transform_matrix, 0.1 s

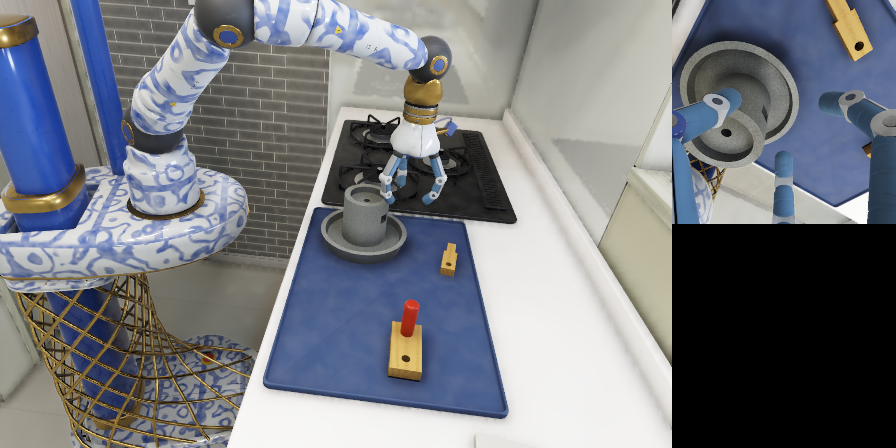R 544 -148 1004, -1 1 -100, -8 -100 -1, 70, tips 0 -48 147, 36 20 147, -35 20 147. Base. Camera 259 -889 1429, 16 82 -55, 99 -16 5
matrix: 0.997 -0.081 -0.012 0.544 -0.081 -0.997 0.006 -0.148 -0.012 -0.005 -1.000 1.004; gripper: 0.070; thumb: 0.000 -0.048 0.147; index: 0.036 0.020 0.147; middle: -0.035 0.020 0.147
base: 0.000 0.000 0.000

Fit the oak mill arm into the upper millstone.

matrix: 0.978 0.208 -0.006 0.574 0.208 -0.978 -0.003 -0.168 -0.006 0.002 -1.000 0.990; gripper: 0.058; thumb: 0.000 -0.039 0.146; index: 0.029 0.017 0.146; middle: -0.030 0.017 0.146
